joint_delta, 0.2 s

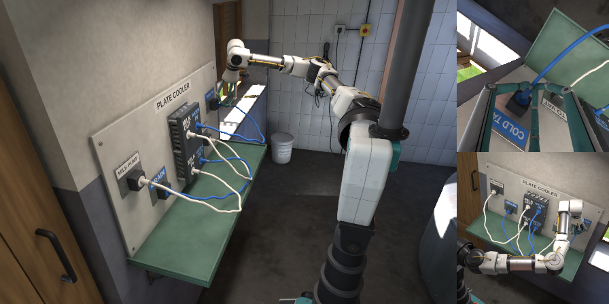R joints 108 65 -93 90 83 -91 -74, 642 -525 274, 27 -13 -96, -11 98 -17, 4, tips 0 -13 198, 3 5 199, -1 6 195. Torso joints 373. Base. Camera 99 709 782, 35 -79 -50, -92 -38 -4

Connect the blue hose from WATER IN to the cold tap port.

R503516503525499497507568t500541479i451469462m540471471 B500500500
